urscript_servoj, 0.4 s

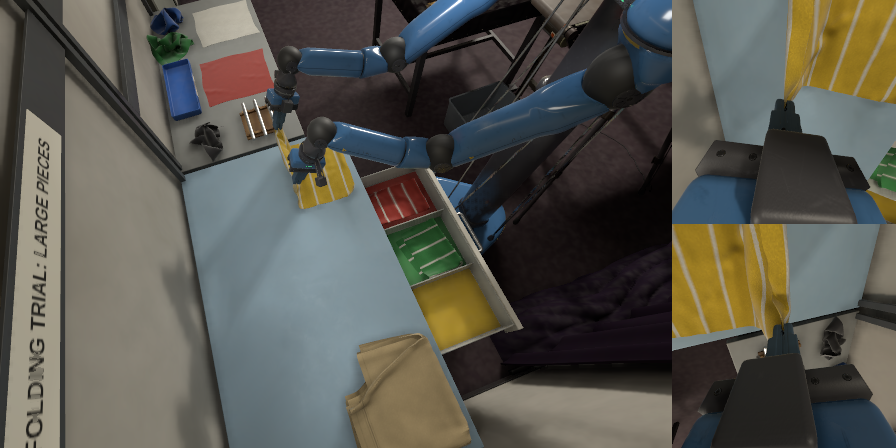R joints 1 45 59 11 -82 -107, 766 -188 981, 38 17 -91, 88 24 41, 3. L joints -15 42 68 -2 -85 -76, 733 51 996, 41 -7 -91, -91 -1 -41, 2. Torso joints 709. Base. Camera 691 596 1826, -5 -41 -91, -98 20 -4
servoj([0.0189, 0.7913, 1.0211, 0.1843, -1.4231, -1.8635]) # right
rq_move(247) # right
servoj([-0.2602, 0.7286, 1.1881, -0.0399, -1.4881, -1.3189]) # left
rq_move(249) # left
set_torso([0.709])
set_base([0.000, 0.000, 0.0000])

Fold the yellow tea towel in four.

servoj([0.0224, 0.7398, 1.1265, 0.1621, -1.5624, -1.9555]) # right
rq_move(255) # right
servoj([-0.2808, 0.6830, 1.2704, -0.0308, -1.6017, -1.3953]) # left
rq_move(248) # left
set_base([0.000, 0.000, -0.0002])
